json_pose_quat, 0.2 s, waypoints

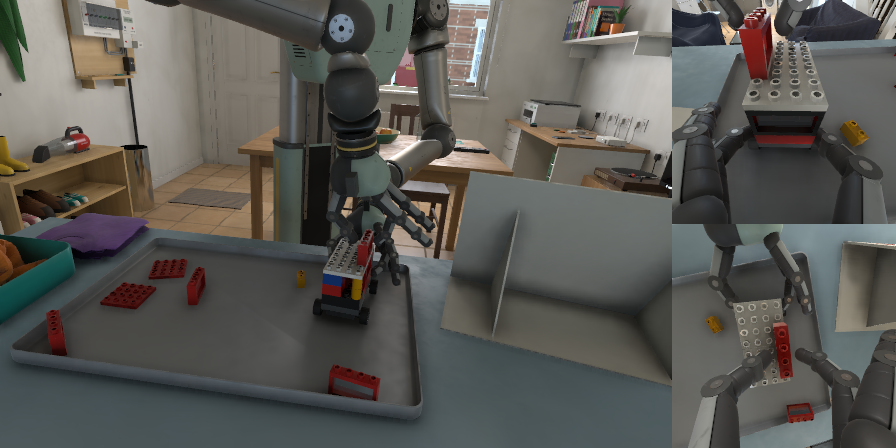R 513 -255 144, -2 22 -97, 75 65 13, 25, tips 0 -23 145, 23 102 130, 0 20 147, -23 101 131. L 452 -222 48, 62 -65 -44, -74 -67 -7, 58, tips 0 40 145, 23 -77 145, 0 -36 147, -23 -78 145. Base. Camera 984 -638 410, -76 52 -38, 54 84 6
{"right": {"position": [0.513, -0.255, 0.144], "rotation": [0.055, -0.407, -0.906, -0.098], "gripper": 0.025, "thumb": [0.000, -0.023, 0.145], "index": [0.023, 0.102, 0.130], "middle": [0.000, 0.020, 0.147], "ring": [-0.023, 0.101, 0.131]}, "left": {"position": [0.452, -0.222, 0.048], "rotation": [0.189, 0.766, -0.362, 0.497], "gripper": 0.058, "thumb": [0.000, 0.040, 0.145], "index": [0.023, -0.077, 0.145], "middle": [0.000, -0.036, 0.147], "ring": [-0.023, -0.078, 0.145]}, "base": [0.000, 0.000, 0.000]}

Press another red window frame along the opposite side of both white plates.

{"right": {"position": [0.508, -0.269, 0.171], "rotation": [0.052, -0.387, -0.916, -0.095], "gripper": 0.031, "thumb": [0.000, -0.025, 0.145], "index": [0.023, 0.102, 0.129], "middle": [0.000, 0.023, 0.147], "ring": [-0.023, 0.103, 0.129]}, "left": {"position": [0.453, -0.222, 0.047], "rotation": [0.187, 0.766, -0.363, 0.496], "gripper": 0.043, "thumb": [0.000, 0.021, 0.141], "index": [0.023, -0.078, 0.145], "middle": [0.000, -0.007, 0.139]}}
